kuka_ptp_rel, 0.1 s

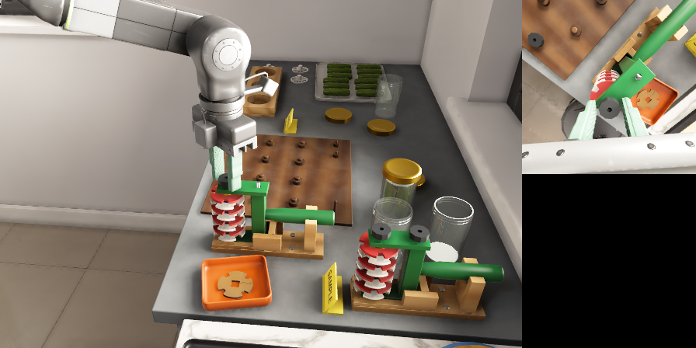R joints 28 41 70 0 69 165, 528 -319 145, 0 0 -100, -22 -98 0, 34. Torso joints 426. Base. Camera 28 -770 596, 67 50 -55, 60 -80 -1

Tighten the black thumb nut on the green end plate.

GRIP(41.6)
